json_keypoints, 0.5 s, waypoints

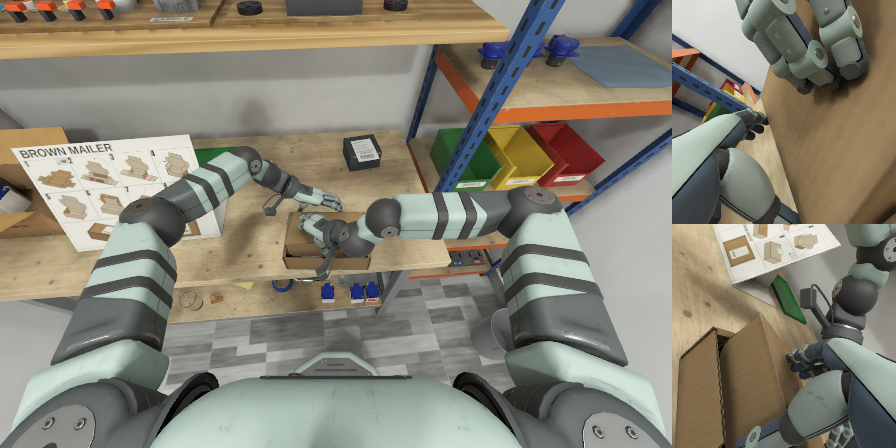R 440 59 1004, 16 14 -98, 70 68 21, 81, tips 13 -8 104, 17 91 103, 3 90 105, -11 89 102. L 560 55 955, 1 -15 -99, -1 99 -15, 81, tips 13 31 89, 18 -110 90, 3 -111 91, -11 -111 87. Base. Head 0 56. Camera 126 0 1547, 56 0 -83, 0 -100 0
{"right": {"points": [420.4, 42.9, 1121.5, 404.5, 25.0, 993.6, 475.0, 93.5, 1014.9], "thumb": [13.4, -8.2, 103.7], "index": [16.7, 91.1, 103.3], "middle": [3.1, 89.5, 104.6], "ring": [-10.5, 89.2, 102.0]}, "left": {"points": [558.5, 73.8, 1073.5, 559.1, 105.2, 947.2, 559.9, 5.8, 962.6], "thumb": [13.1, 31.1, 89.0], "index": [17.7, -109.9, 89.8], "middle": [3.4, -110.5, 90.8], "ring": [-10.6, -111.1, 87.3]}, "base": [0.0, 0.0, 0.000], "head": [0.000, 0.978]}

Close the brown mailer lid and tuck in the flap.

{"right": {"points": [434.2, 52.2, 1119.9, 405.1, 22.8, 998.3, 472.6, 84.5, 1001.6], "thumb": [7.9, -1.5, 104.7], "index": [20.2, 83.5, 106.5], "middle": [3.5, 86.4, 106.2], "ring": [-10.5, 89.5, 102.6]}, "left": {"points": [556.8, 73.4, 1072.8, 557.9, 104.6, 946.6, 557.2, 5.6, 961.9], "thumb": [13.2, 19.0, 98.7], "index": [17.9, -97.6, 98.5], "middle": [3.4, -98.5, 99.7], "ring": [-10.5, -99.1, 97.4]}, "base": [0.0, 0.2, 0.000]}
